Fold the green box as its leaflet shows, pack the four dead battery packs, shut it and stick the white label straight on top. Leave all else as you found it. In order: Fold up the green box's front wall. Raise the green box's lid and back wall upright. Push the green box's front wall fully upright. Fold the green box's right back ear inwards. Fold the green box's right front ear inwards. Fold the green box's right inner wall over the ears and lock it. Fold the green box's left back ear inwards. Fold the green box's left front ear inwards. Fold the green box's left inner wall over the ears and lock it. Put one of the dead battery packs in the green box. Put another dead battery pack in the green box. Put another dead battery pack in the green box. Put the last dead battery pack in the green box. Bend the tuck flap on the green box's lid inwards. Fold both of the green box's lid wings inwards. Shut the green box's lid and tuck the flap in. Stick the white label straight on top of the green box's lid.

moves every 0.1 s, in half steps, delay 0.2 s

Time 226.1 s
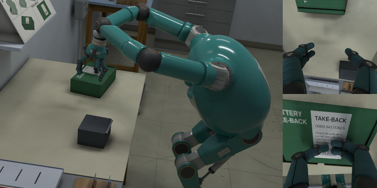C528 R470727727499600500510500599003t500489629i512510630m488510630e517660786 L466704671483598490596514476080t500549645i512452647m488452646e527658623

R544494489 L500498500
R532504493
R510512497
R500516500
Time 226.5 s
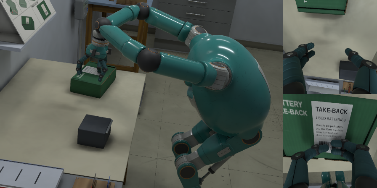C528 R476725726500600500510500599004t500489630i512510631m488510630e518658788 L466704671483598490596514476080t500549645i512452647m488452646e527658623

R500514500
hold
R500508500
R500498500
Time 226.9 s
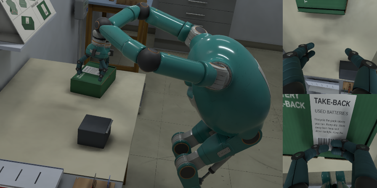C528 R476727726500600500510500599004t500489629i512510630m488510630e518659788 L466704671483598490596514476080t500549645i512452647m488452646e527658623

R501482502t500495500i500505500m500505500
R502450509t500486500i500514500m500513500e510470503
R505426519t500479500i500520500m500520500
R509430541t500479506i500526511m500526511
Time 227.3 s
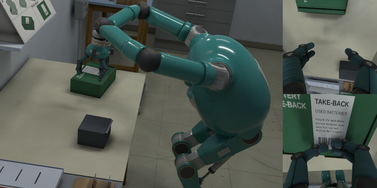C528 R477724726500600500510500599008t500487630i512512630m488512630e518658788 L466704671483598490596514476080t500549645i512452647m488452646e527658623

R514448565t500478514i500528516m500528516
R518460582t500481515
R518466589t500487510
R521470593
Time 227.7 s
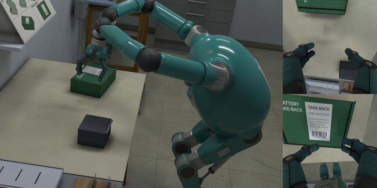C528 R479710737500600500510500599063t500461639i512542643m488542643e523652796 L466704671483598490596514476080t500549645i512452647m488452646e527658623

R521470590e546492566
R516474576e542490551
R512482559
R506490531t500499500
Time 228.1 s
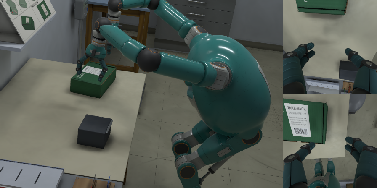C528 R483703757499600500510500599079t500452646i512548646m488548646e532650812 L466704671483598490596514476080t500549645i512452647m488452646e527658623

R502496509
R500500500
hold
hold
hold
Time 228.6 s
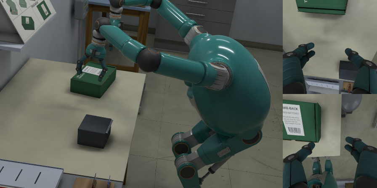C528 R484702762500600500510500599080t500451646i512548646m488548646e537649817 L466704671483598490596514476080t500549645i512452647m488452646e527658623

L502500499
L503498500
hold
hold
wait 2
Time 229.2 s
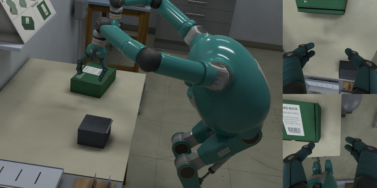C528 R484702762500600500510500599080t500451646i512548646m488548646e536649816 L466704671483598490596514476080t500549645i512452647m488452646e527658623

hold
hold
hold
hold
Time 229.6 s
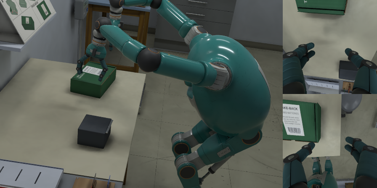C528 R484702762500600500510500599080t500451646i512548646m488548646e536649816 L466704671483598490596514476080t500549645i512452647m488452646e527658623

hold
hold
hold
hold
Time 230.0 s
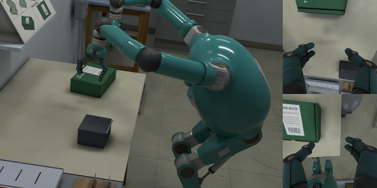C528 R484702762500600500510500599080t500451646i512548646m488548646e536649816 L466704671483598490596514476080t500549645i512452647m488452646e527658623

done
